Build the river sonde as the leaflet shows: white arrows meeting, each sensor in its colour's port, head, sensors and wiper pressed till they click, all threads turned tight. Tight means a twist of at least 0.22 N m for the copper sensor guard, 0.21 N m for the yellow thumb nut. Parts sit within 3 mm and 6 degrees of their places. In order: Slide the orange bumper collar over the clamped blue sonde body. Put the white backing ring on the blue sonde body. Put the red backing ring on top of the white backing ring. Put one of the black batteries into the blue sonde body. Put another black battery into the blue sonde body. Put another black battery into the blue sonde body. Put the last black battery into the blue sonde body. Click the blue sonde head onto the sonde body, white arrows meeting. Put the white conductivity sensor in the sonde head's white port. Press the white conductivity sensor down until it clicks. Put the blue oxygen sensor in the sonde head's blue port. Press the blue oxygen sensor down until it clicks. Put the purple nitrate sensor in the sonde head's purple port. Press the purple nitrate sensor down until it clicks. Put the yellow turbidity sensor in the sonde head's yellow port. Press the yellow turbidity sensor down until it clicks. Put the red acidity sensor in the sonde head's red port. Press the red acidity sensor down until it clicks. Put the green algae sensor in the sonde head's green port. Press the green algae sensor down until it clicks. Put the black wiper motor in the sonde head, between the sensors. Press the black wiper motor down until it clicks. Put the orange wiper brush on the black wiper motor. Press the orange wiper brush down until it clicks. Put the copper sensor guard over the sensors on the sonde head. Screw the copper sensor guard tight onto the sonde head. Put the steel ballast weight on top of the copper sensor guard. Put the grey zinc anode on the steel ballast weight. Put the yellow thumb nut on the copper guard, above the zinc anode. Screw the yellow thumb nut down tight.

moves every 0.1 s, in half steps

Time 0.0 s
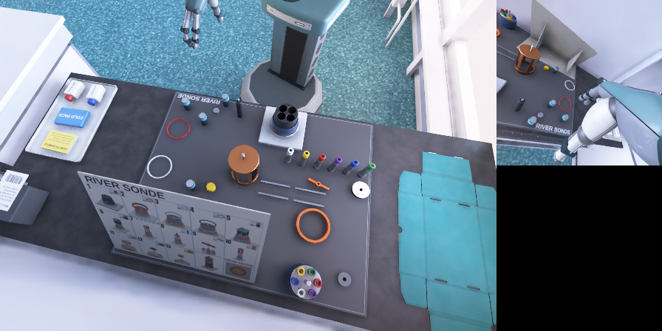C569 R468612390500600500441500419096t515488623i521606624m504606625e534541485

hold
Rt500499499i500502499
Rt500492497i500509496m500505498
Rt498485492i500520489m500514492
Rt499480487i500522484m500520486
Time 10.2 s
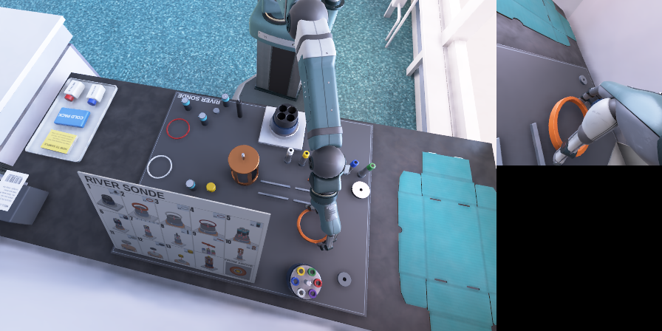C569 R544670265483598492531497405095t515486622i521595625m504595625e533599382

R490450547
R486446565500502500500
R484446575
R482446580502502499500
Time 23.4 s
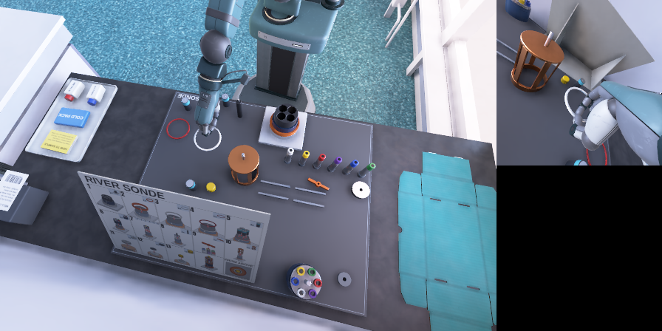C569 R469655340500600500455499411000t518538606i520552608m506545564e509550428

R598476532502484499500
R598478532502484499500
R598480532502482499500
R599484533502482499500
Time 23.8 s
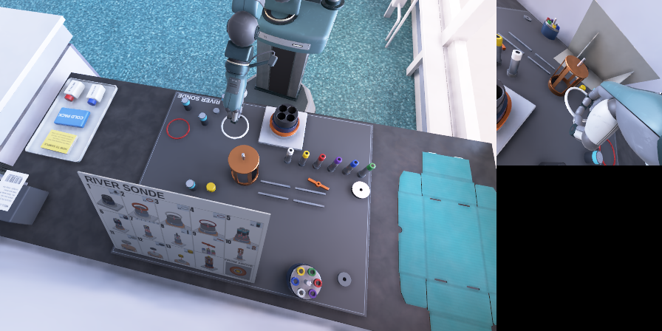C569 R490650347499600500467500405000t518538606i520552608m506545564e518544440

R601486532501482497500
R603486532499480498500
R603490532500478500500
R601494532502478499500
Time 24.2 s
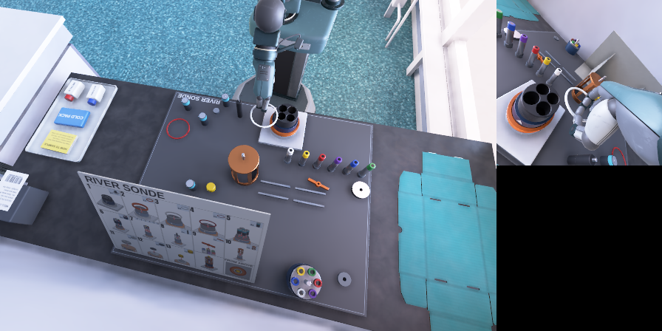C569 R510648355499600499482499402000t518538606i520552608m506545564e524541451

R590498529502480499500
R576502523502482499500
R557512516501486497500
R540518509501492497500t501503499i500496498
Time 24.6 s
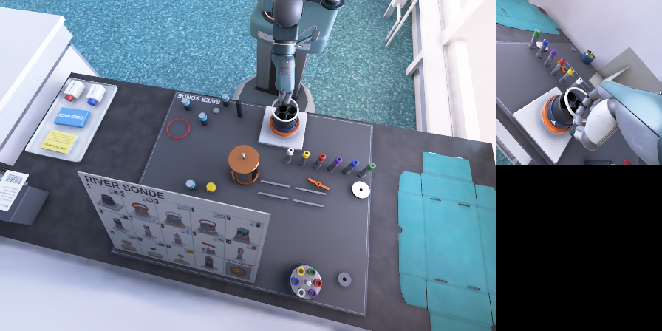C569 R524649359500600500494500400000t518538606i520552608m506545564e526541457

R522512505
R509504500500498500500
R504500500
hold
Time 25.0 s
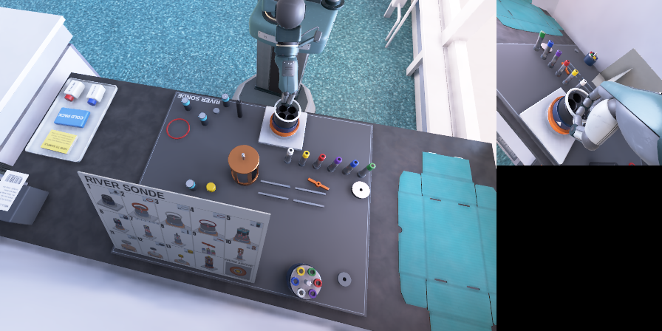C569 R526650360500600500495500400000t518537606i519552608m506545564e526541456

hold
hold
R497500495502500499500
R496500491506502499500
R496504493508502498500
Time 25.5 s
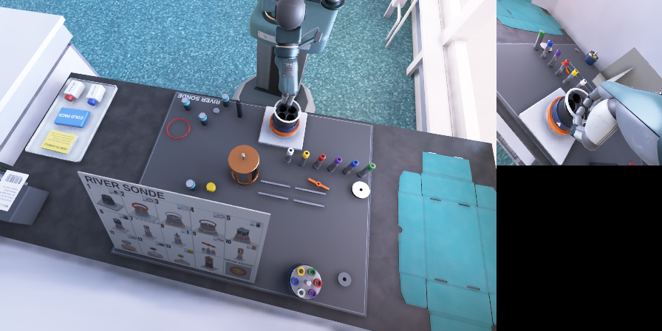C569 R525650359500600502495502400000t518537606i519552608m506545564e526541454

R498508496506500499500
R499508498
R500508500
R499508503
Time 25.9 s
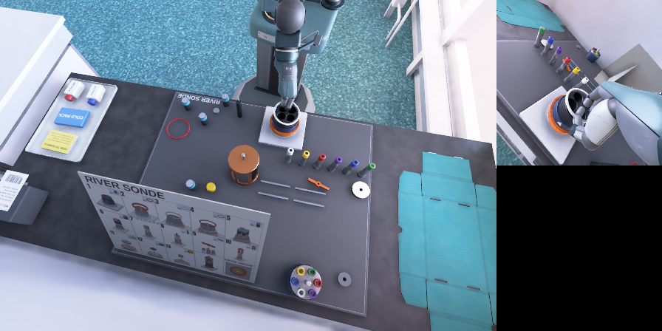C569 R525652358500600505495505400000t518537606i519552608m506545564e526541452

R500506504
R500506504
R499506503
R500506500
